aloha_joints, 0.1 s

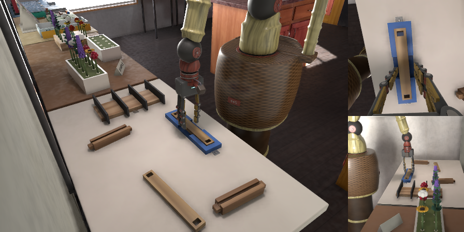R joints 8 10 49 105 5 15 97, 449 -52 56, 4 2 -100, 94 -34 3, 50. Torso joints 305. Base. Camera 1081 458 628, -60 -57 -56, -66 75 -4
[0.142, 0.170, 0.851, 1.829, 0.093, 0.256, 1.687, 0.38, 0.305, 0.000, 0.000, 0.000]

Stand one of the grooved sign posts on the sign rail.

[0.214, 0.107, 0.908, 1.799, 0.368, 0.238, 1.482, 0.43, 0.305, 0.000, 0.000, 0.000]
